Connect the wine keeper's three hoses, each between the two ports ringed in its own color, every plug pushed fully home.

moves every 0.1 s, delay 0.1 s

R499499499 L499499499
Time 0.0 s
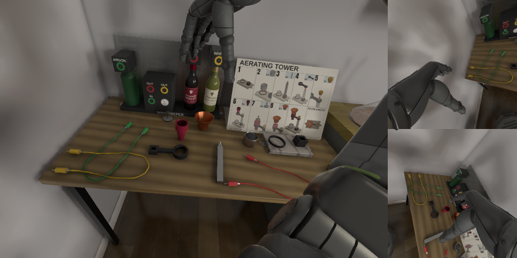C540 R503523326500600500434500575096t515488623i521606624m504606625r487607622l472604602e591508307 L428523295500600500566500425096t515512623i521394624m504394625r487393622l472396602e400497215 E458535

Lm500502500
Li498500500m500519499r500511501l500502501
Li496500500m500544485r500542494l502524507
Li495500500m502556462r502564467l506554496
Lm502542456r503552448l507562468
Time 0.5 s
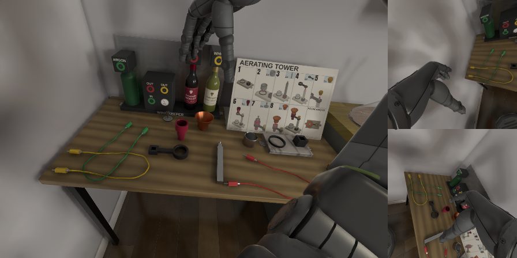C540 R503523326500600500434500575096t515488623i521606624m504606625r487607622l472604602e591508307 L428523295500600500566500425081t515512623i517394624m504438610r488436614l474422609e400497215 E458535

Li498500500m502519468r502523454l504539454
Lr501504475l502512462
Lm500501494
Lm500500495r500500498
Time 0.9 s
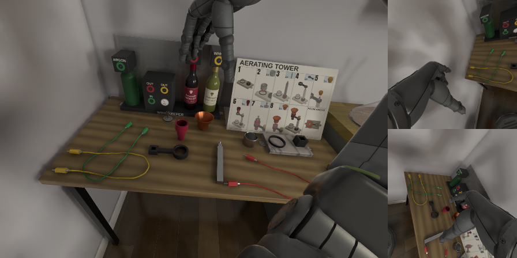C540 R503523326500600500434500575096t515488623i521606624m504606625r487607622l472604602e591508307 L428523295500600500566500425071t515512623i516395624m506457578r490460568l479461562e400497215 E458535

Rm500498500 Lr500500498l500500498
Ri498500500m500481499r500489501l500498501
Ri496500500m500456485r500458494l502476507 Lr500500499
Ri495500500m502444462r502436467l506446496
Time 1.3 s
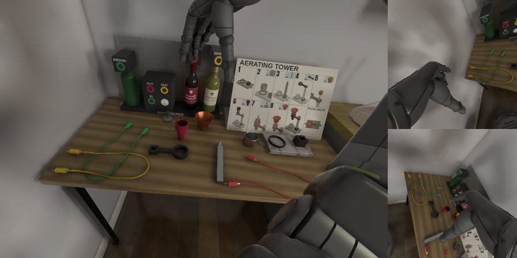C540 R503523326500600500434500575093t515488623i519606624m504585623r487591622l472598605e591508307 L428523295500600500566500425072t515512623i516395624m506457574r490460566l478461560e400497215 E458535

Rm502458456r503448447l507438468
Ri498500500m502481468r502475456l504461454
Rl502488462
Rm500499494l500500484
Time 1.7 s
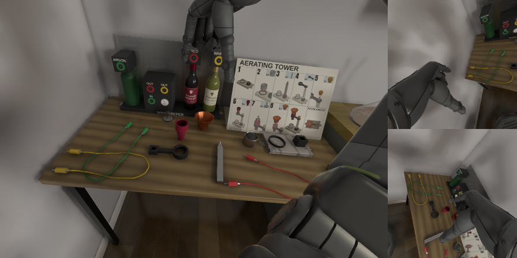C540 R503523326500600500434500575072t515488623i516605624m506543579r490539571l478538565e591508307 L428523295500600500566500425072t515512623i516395624m506457574r490460566l478461560e400497215 E458535

Rm500500495r500501495l501500495
L502501501500500499500t500494501i500505501
L506502504501499497500t500489501i500511501
Rl500501499 L513506510501498494500t500489501i500511501
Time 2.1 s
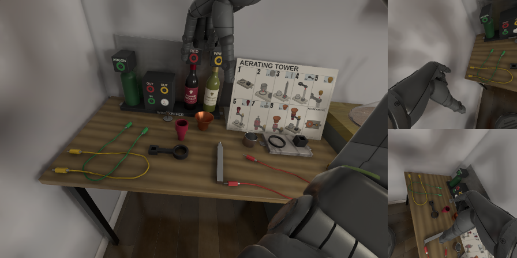C540 R503523326500600500434500575072t515488623i516605624m506544574r490540567l479538560e591508307 L429523296502600500567499425063t515507624i516400625m506457574r490460566l478461560e401497215 E458535

R500499499 L521510516501496490500t500487500i500512500
L529515522501495486500t500487500i500513500
L536519526500494482500t500487500i500513500
L539523527499493481500t500487500i500513500
